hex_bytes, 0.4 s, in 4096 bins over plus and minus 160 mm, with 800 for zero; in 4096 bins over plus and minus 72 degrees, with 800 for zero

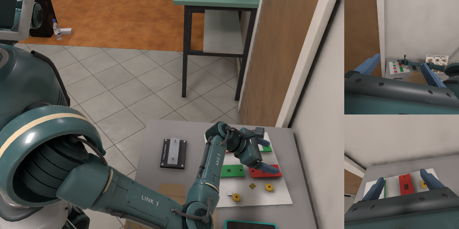R 306 773 596, 83 55 5, 5 2 -100, 96. L -259 267 795, 94 23 -25, -26 5 -96, 110. Base. Camera 864, 0 70 71, 100 0 0

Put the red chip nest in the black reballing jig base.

6B28058E17FA80B800709800800800800800800000800800800
